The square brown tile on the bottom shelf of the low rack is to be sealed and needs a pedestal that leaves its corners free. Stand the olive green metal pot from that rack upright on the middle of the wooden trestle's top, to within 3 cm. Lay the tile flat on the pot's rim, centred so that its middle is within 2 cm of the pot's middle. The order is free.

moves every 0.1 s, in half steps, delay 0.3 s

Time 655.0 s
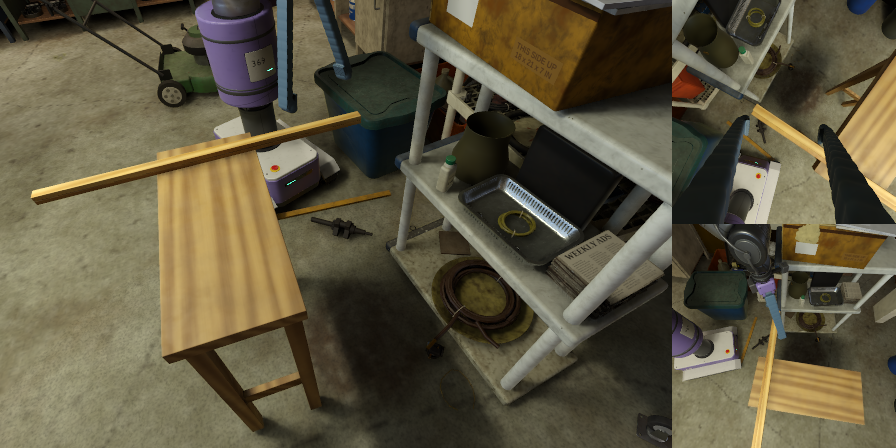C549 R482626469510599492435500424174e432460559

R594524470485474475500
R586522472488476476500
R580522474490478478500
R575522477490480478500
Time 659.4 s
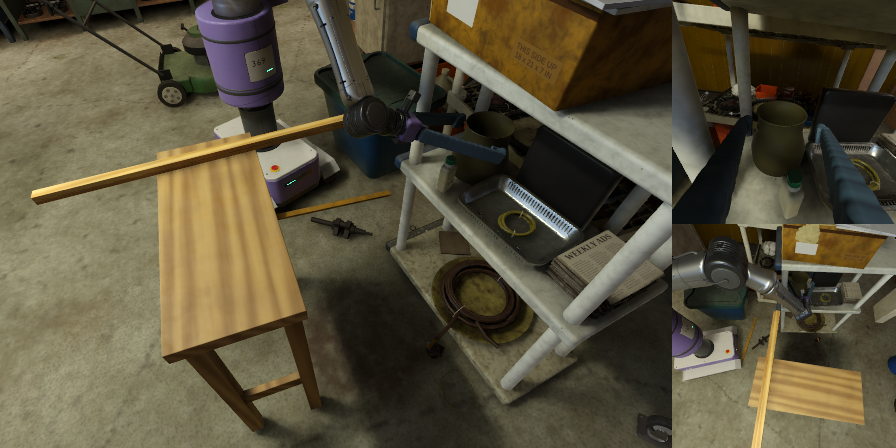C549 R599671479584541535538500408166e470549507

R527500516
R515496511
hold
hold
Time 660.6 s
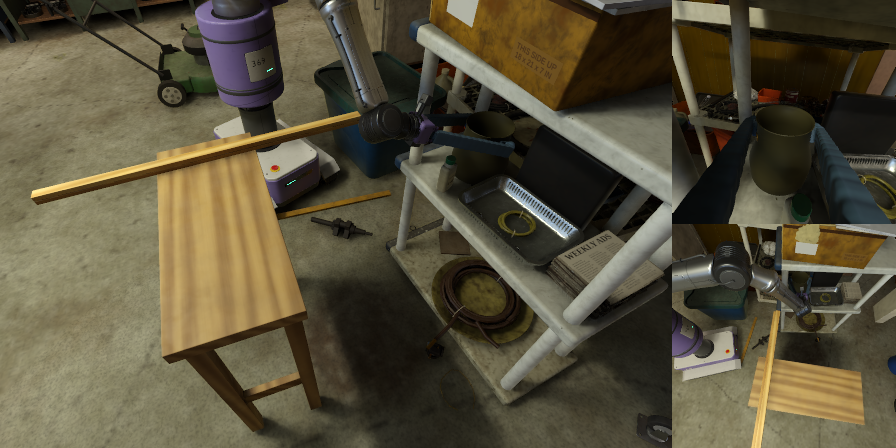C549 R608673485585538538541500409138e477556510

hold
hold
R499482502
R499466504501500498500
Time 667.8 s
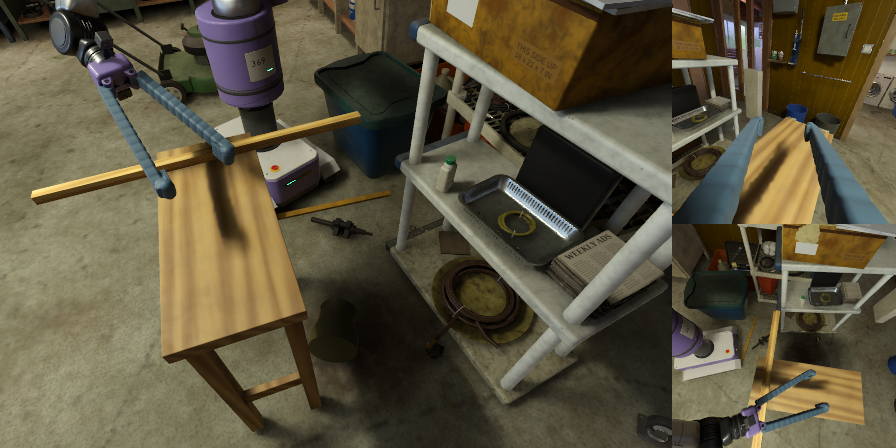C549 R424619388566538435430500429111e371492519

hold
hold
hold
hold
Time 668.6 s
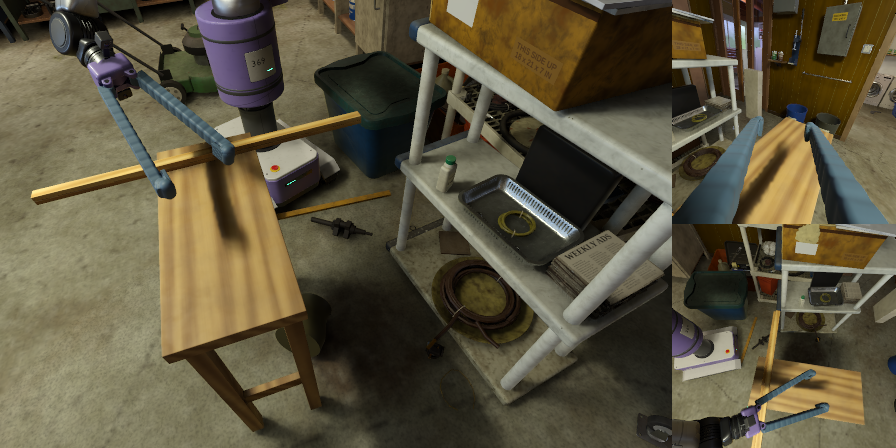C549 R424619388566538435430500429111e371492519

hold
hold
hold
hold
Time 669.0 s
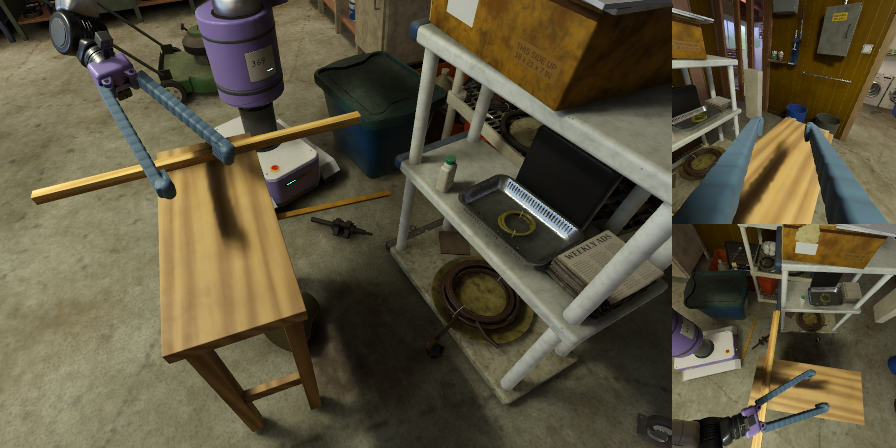C549 R424619388566538435430500429111e371492519

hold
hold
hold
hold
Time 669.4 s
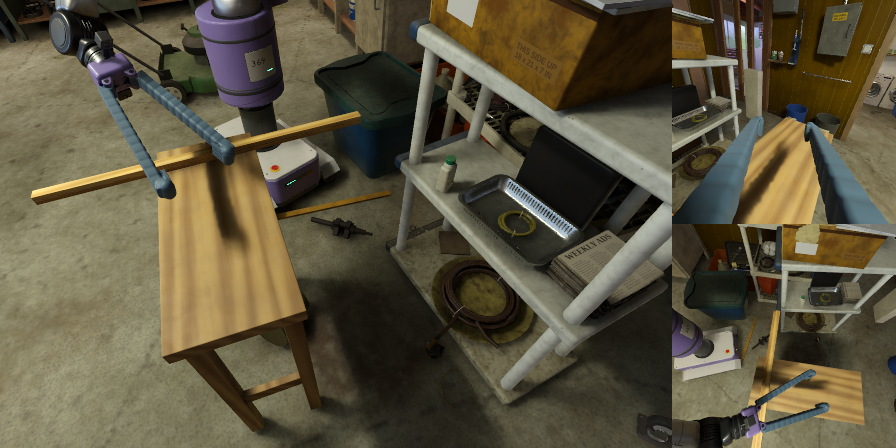C549 R424619388566538435430500429111e371492519

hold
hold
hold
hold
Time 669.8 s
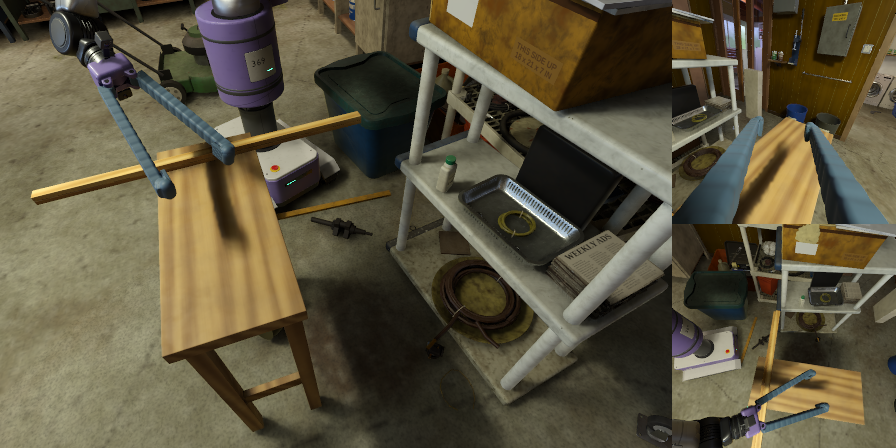C549 R424619388566538435430500429111e371492519

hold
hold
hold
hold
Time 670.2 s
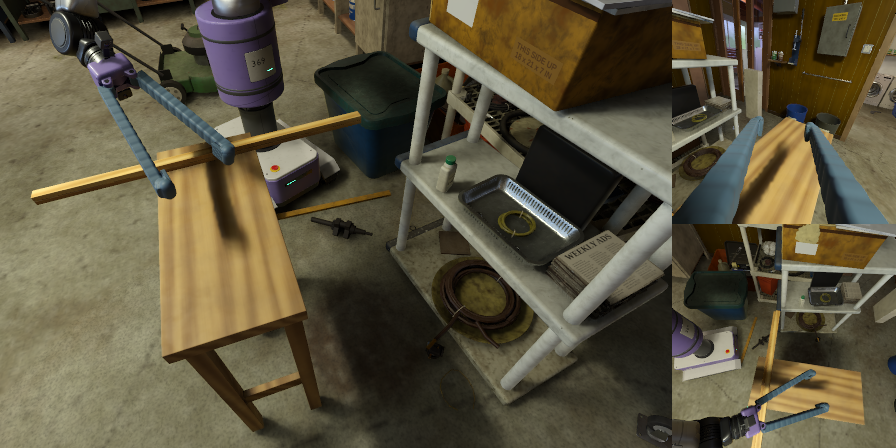C549 R424619388566538435430500429111e371492519

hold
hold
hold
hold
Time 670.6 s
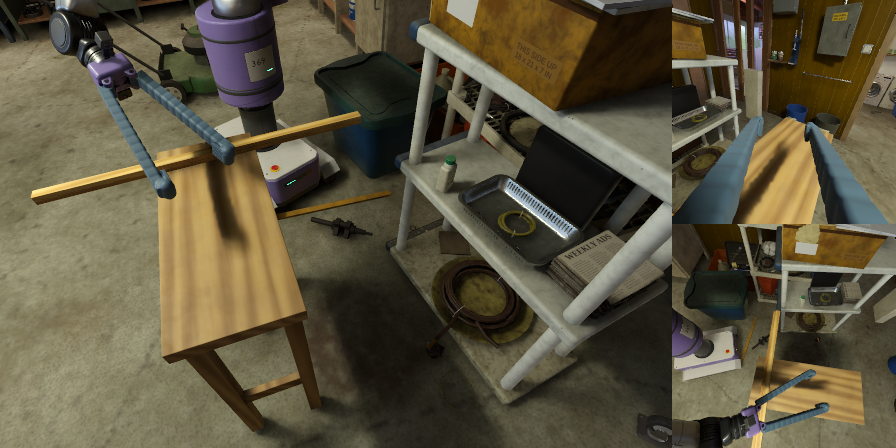C549 R424619388566538435430500429111e371492519

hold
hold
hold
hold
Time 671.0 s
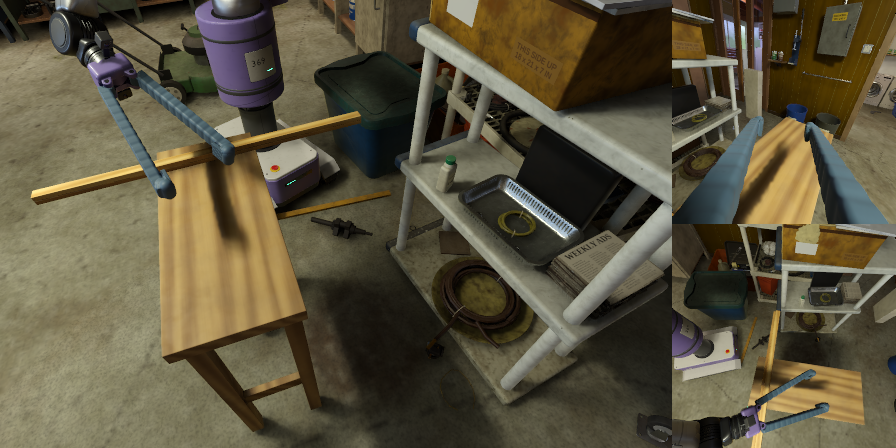C549 R424619388566538435430500429111e371492519

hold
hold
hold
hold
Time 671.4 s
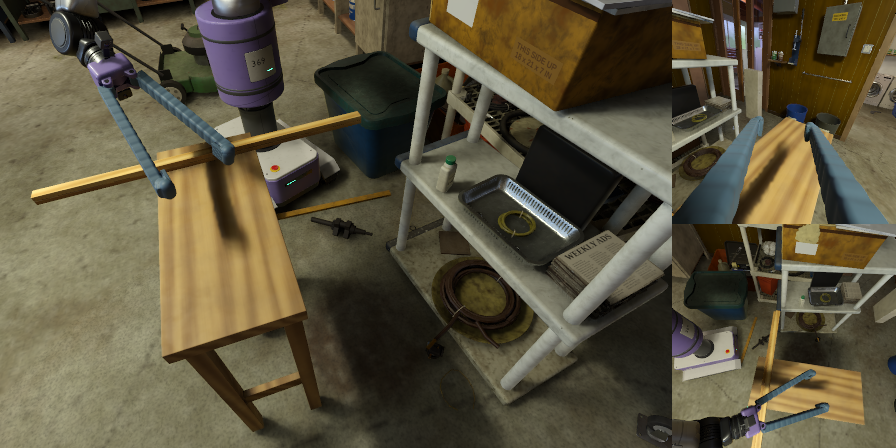C549 R424619388566538435430500429111e371492519

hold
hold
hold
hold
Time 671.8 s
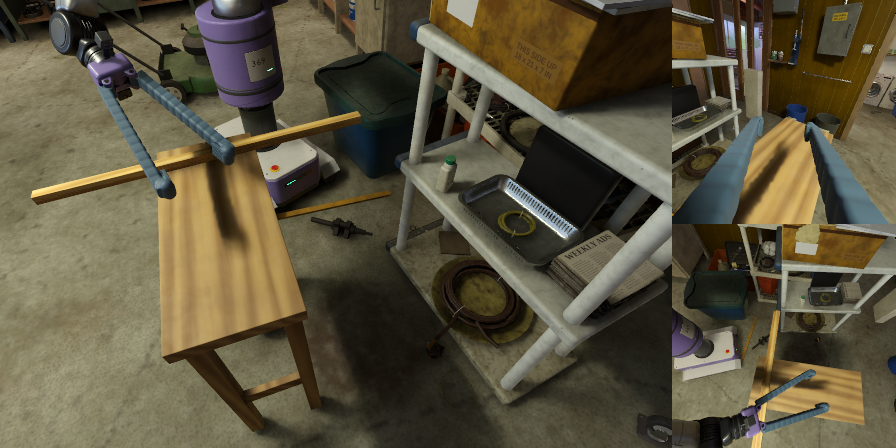C549 R424619388566538435430500429111e371492519

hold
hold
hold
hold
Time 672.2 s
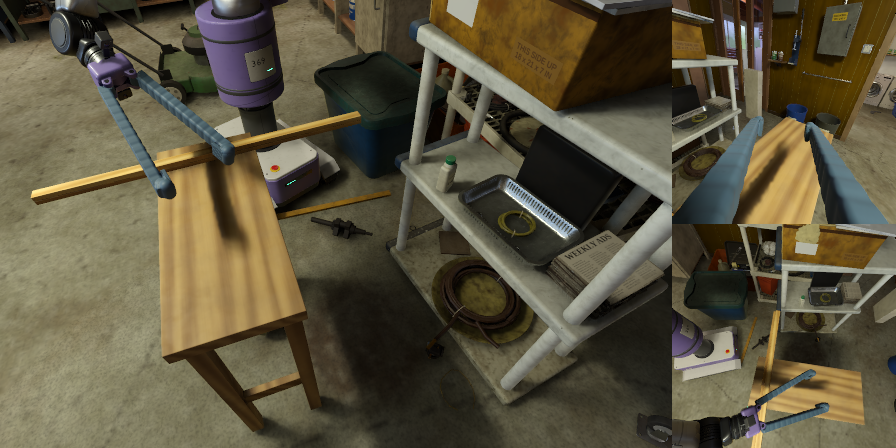C549 R424619388566538435430500429111e371492519

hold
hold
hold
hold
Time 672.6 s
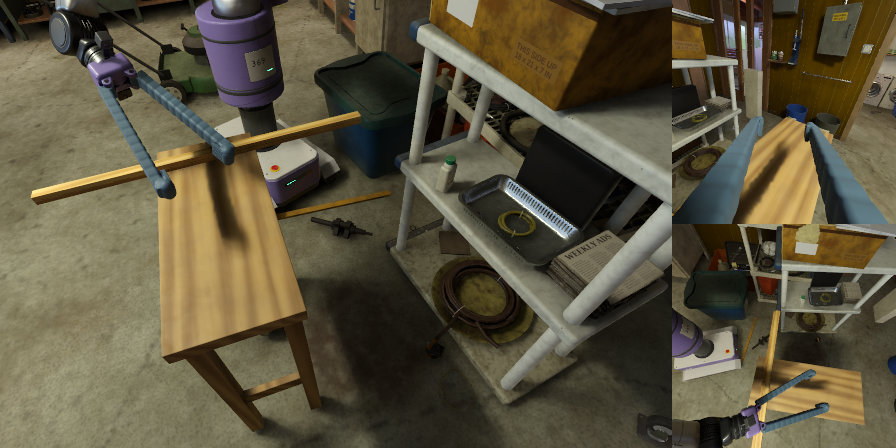C549 R424619388566538435430500429111e371492519

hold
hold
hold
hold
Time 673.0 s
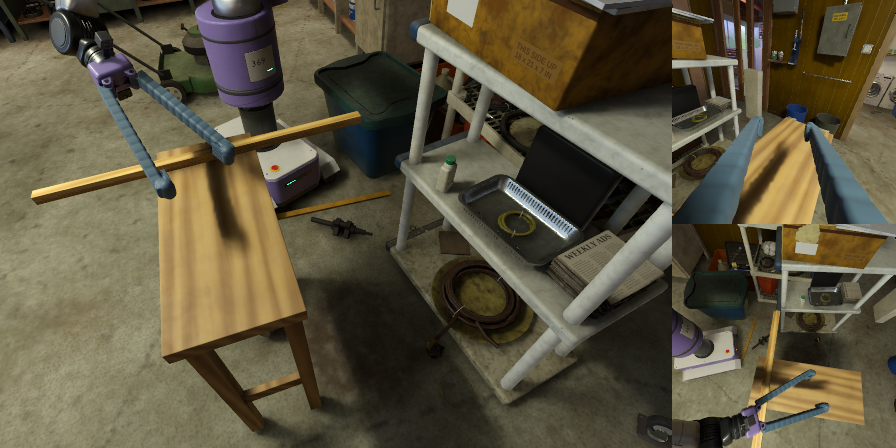C549 R424619388566538435430500429111e371492519

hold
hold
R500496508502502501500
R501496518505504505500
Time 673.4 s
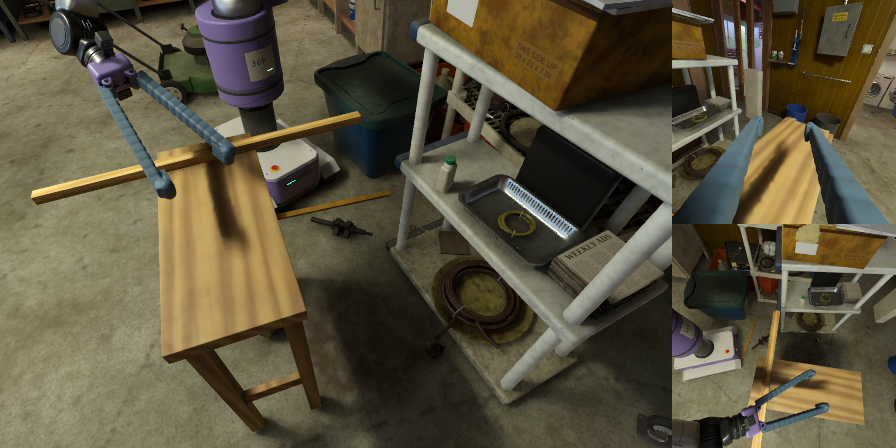C549 R424619388566538435430500429111e371492519

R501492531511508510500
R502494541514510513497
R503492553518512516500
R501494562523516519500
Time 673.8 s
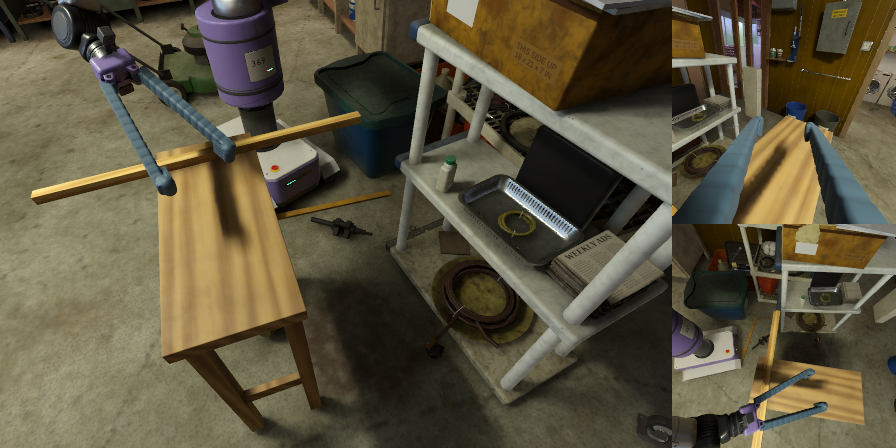C549 R424619390563541434428500431111e372490521

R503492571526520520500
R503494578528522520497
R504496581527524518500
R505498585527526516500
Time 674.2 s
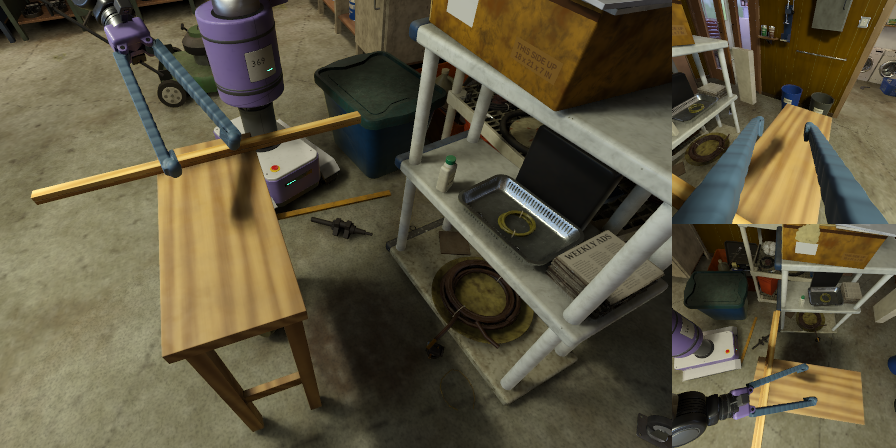C549 R424618402551556434421500439108e381475533

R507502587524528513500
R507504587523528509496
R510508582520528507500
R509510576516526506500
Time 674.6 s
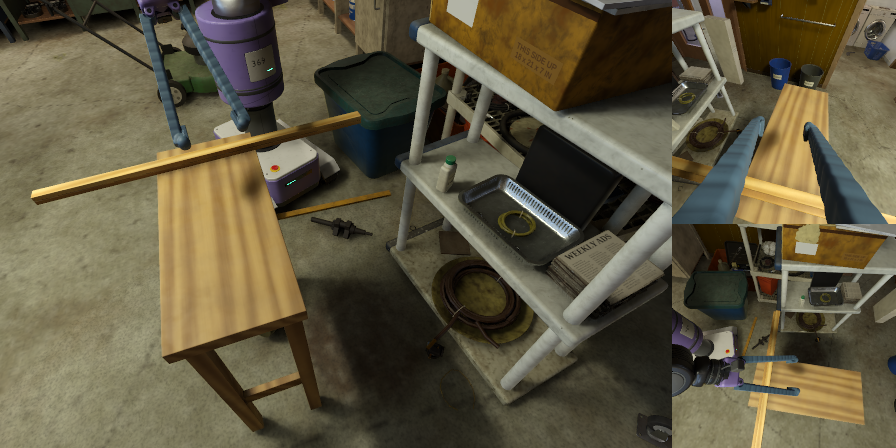C549 R425618419531572438411500455105e394460552

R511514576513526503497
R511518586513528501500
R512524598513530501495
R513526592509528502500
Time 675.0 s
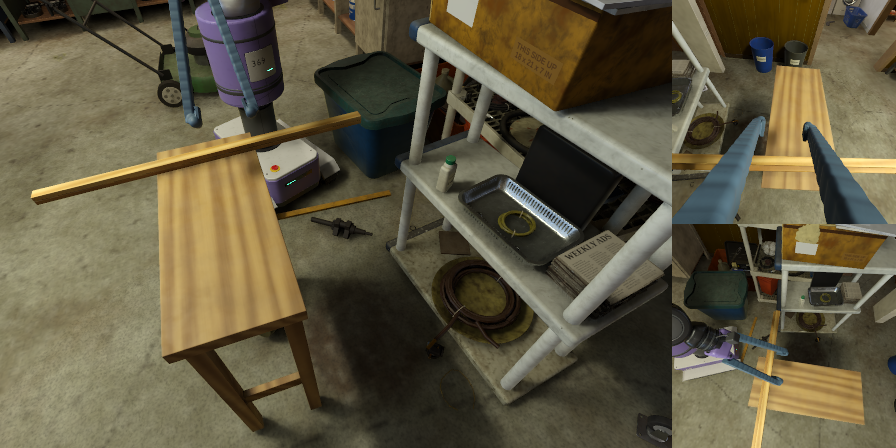C549 R427619436515580442403500475097e404452566

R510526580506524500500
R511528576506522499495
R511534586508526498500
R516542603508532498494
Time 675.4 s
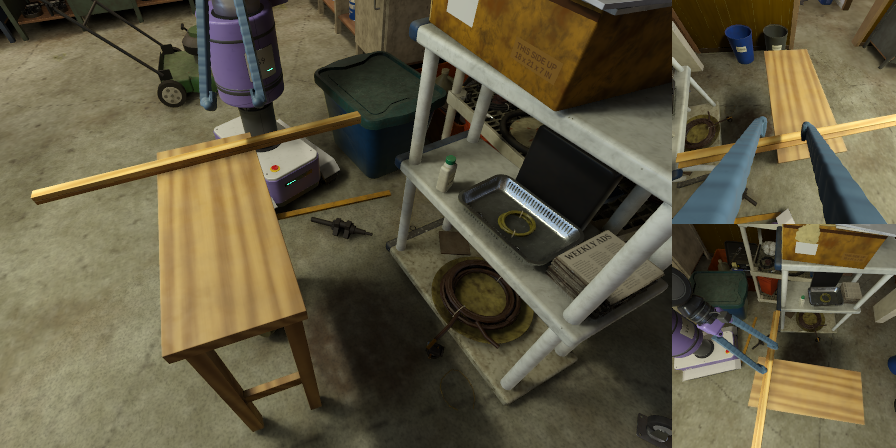C549 R429621452503584446400500494093e411448576

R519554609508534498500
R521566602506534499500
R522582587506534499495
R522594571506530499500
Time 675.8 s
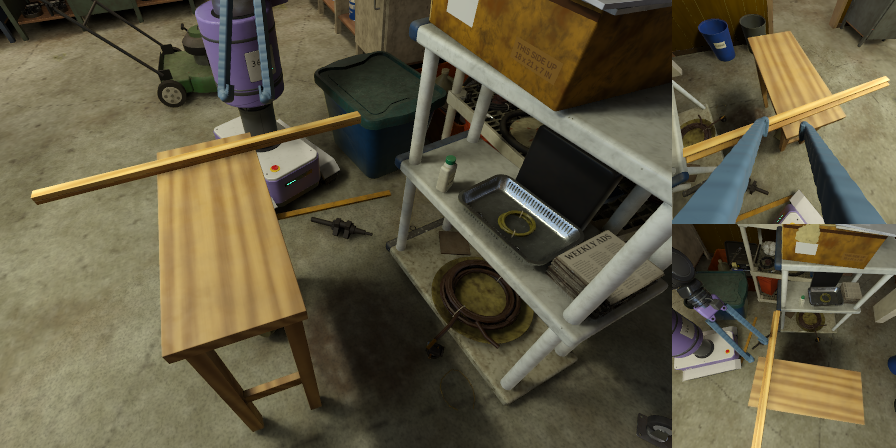C549 R432628470493586449401500514082e418447581

R521600552506526499496
R521602534504520499500
R521602519502516500496
R519600510498512500500
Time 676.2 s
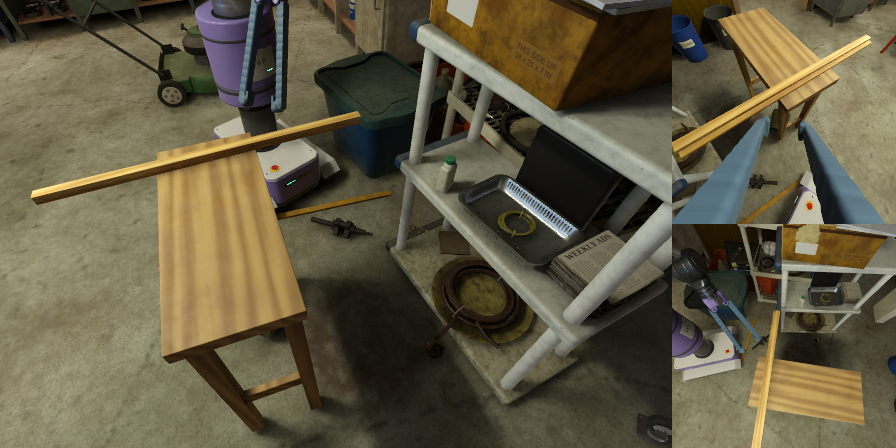C549 R438647490480587454408500540073e434453574

R519598503496508501500
R520596497496508499497
R518594491496506499500
R516594490494504501497
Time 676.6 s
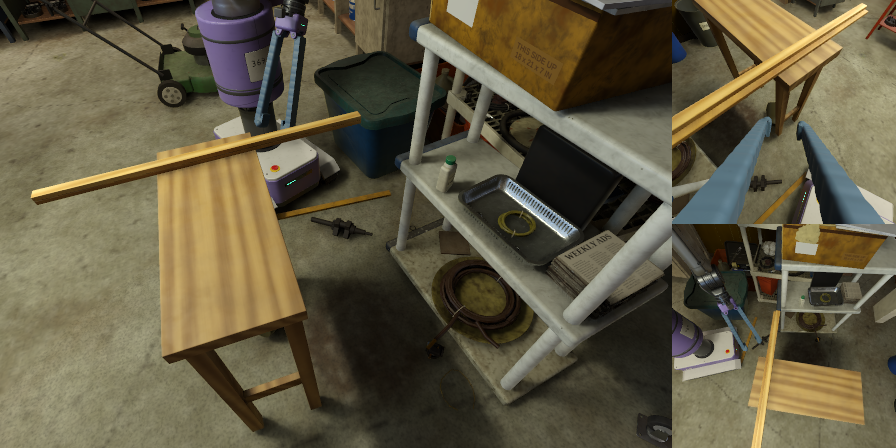C549 R442670494473586456414499550069e455469558

R517598485494504501500
R518596483492502502500
R516596482493502504500
R517598479493502504500
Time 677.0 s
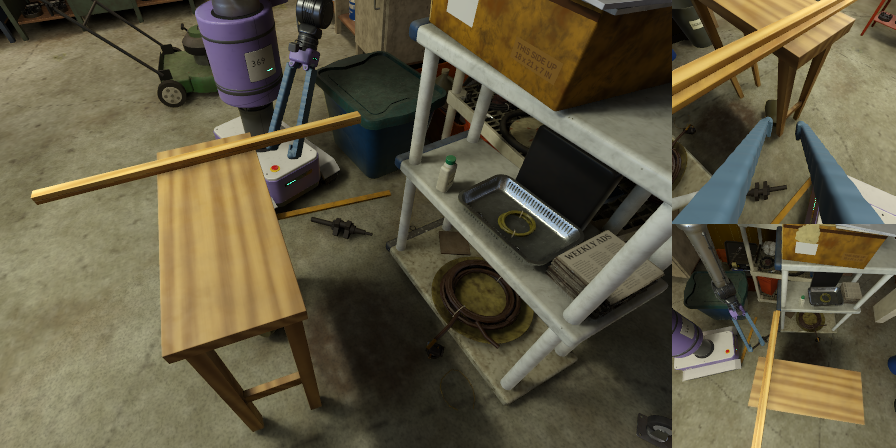C549 R446691492469584454416499555063e474491544

R516602475492502502500
R516606475490500502500
R518608475490500502497
R519608470491500504500
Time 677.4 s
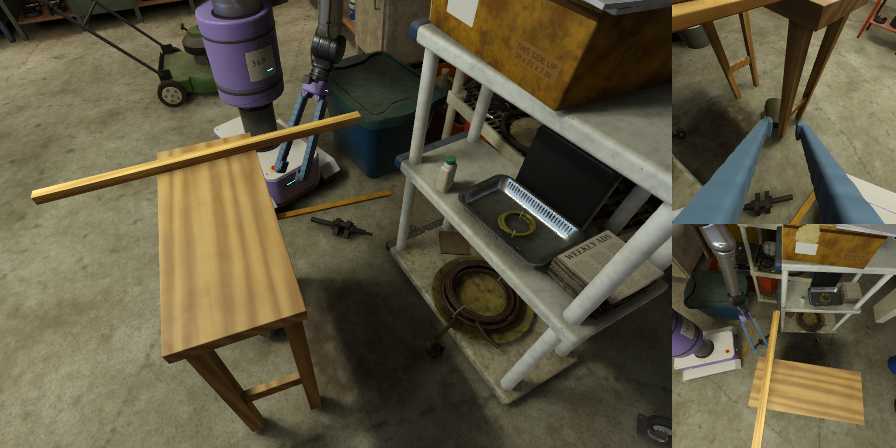C549 R449711489465580452418499557063e489517536

R519610468493498504500
R518612467492498502500
R518614465490498502500
R519616462490496502500
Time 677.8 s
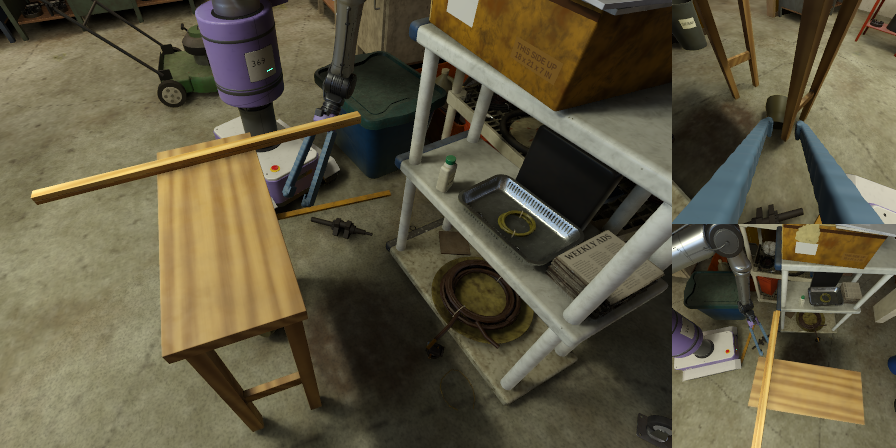C549 R453738482460575447419498559060e501547532

R517616461492496502500
R514616455492496500500
R513616451494496500500
R508612449494496500500
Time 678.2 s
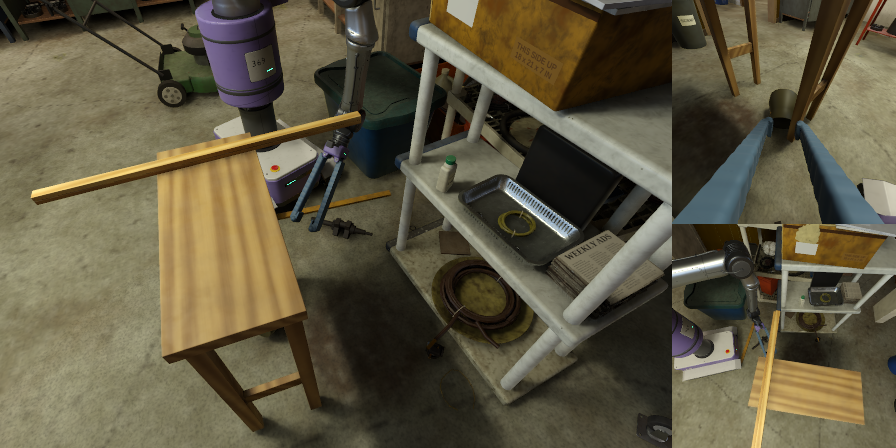C549 R457764474457570443419498559060e506577532

R504610443
R497602441497496497500
R490590436
R484572438
